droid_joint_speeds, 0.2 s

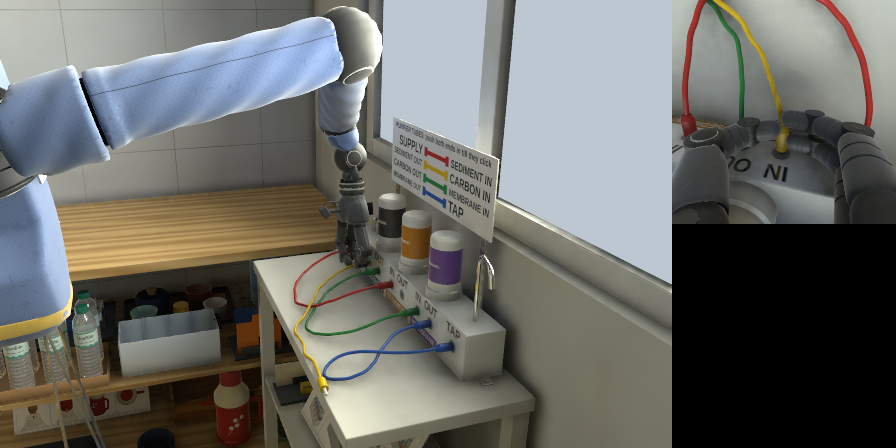R joints 105 7 -122 85 -70 16 83, 814 9 46, -2 -15 -99, 14 98 -15, 2, tips 0 -15 159, 15 6 159, -15 13 160. Torso joints 576. Base. Camera 111 -1188 641, 45 83 -33, 88 -48 0

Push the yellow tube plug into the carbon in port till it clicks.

[-0.01, -0.02, -0.01, -0.08, 0.00, 0.02, -0.06, 1.00, 0.000, 0.005, -0.004, 0.000, -0.009, -0.003, 0.000, -0.005, -0.004, 0.000, 0.000, 0.000, 0.00]
